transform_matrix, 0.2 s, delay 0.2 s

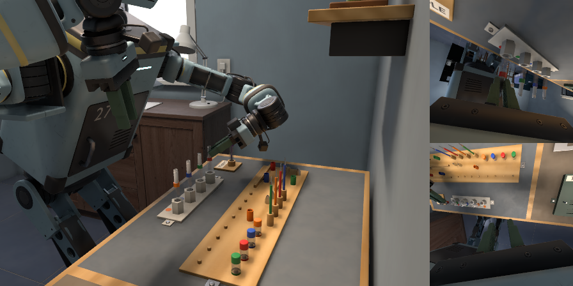R 357 -278 282, 0 25 -97, 24 -94 -24, 26. L 353 99 97, -74 -42 -53, 50 -87 0, 9. Base. Camera 742 -757 414, -39 87 -30, 92 40 -2
right matrix: 0.970 0.242 0.001 0.357 0.234 -0.941 0.246 -0.278 0.060 -0.238 -0.969 0.282; gripper: 0.026
left matrix: 0.459 0.495 -0.738 0.353 0.262 -0.869 -0.420 0.099 -0.849 -0.001 -0.528 0.097; gripper: 0.009
base: 0.000 0.000 0.000

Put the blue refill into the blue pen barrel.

left matrix: 0.459 0.495 -0.738 0.353 0.262 -0.869 -0.420 0.099 -0.849 -0.001 -0.529 0.096; gripper: 0.026
